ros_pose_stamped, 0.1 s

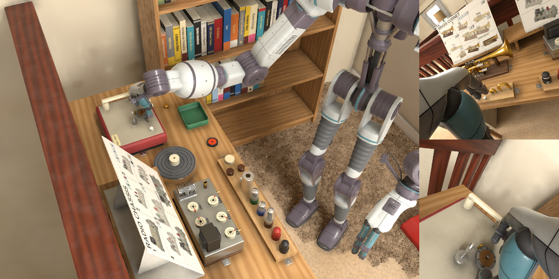R 590 -620 87, 0 -1 -100, -22 -98 1, 34, tips 24 21 138, 23 96 140, 9 54 93. L 556 356 212, 0 0 -100, -100 0 0, 119, tips 21 14 152, 30 -130 154, 6 -130 154. Base. Camera 1369 478 1404, -48 -45 -75, -68 73 0
right_pose: {position: {x: 0.5896, y: -0.6203, z: 0.0867}, orientation: {x: 0.994, y: -0.110, z: 0.001, w: 0.004}}
right_gripper: {position: 0.0337}
right_thumb: {thumb_x: 0.0235, thumb_y: 0.0209, thumb_z: 0.1376}
right_index: {index_x: 0.0233, index_y: 0.0957, index_z: 0.1398}
right_middle: {middle_x: 0.0085, middle_y: 0.0542, middle_z: 0.0927}
left_pose: {position: {x: 0.5559, y: 0.3557, z: 0.2125}, orientation: {x: -0.707, y: 0.707, z: 0.000, w: 0.002}}
left_gripper: {position: 0.1190}
left_thumb: {thumb_x: 0.0214, thumb_y: 0.0135, thumb_z: 0.1519}
left_index: {index_x: 0.0299, index_y: -0.1296, index_z: 0.1536}
left_middle: {middle_x: 0.0058, middle_y: -0.1301, middle_z: 0.1545}
base: {forward: 0.0000, left: 0.0000, turn_left: 0.000}

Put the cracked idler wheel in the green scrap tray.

right_pose: {position: {x: 0.5896, y: -0.6203, z: 0.0727}, orientation: {x: 0.994, y: -0.110, z: 0.002, w: 0.004}}
right_gripper: {position: 0.0340}
right_thumb: {thumb_x: 0.0233, thumb_y: 0.0204, thumb_z: 0.1379}
right_index: {index_x: 0.0232, index_y: 0.0955, index_z: 0.1397}
right_middle: {middle_x: 0.0085, middle_y: 0.0547, middle_z: 0.0924}
left_pose: {position: {x: 0.5559, y: 0.3560, z: 0.2123}, orientation: {x: -0.707, y: 0.707, z: 0.000, w: 0.002}}
left_index: {index_x: 0.0300, index_y: -0.1295, index_z: 0.1536}
left_middle: {middle_x: 0.0058, middle_y: -0.1300, middle_z: 0.1545}
base: {forward: 0.0001, left: 0.0000, turn_left: 0.000}
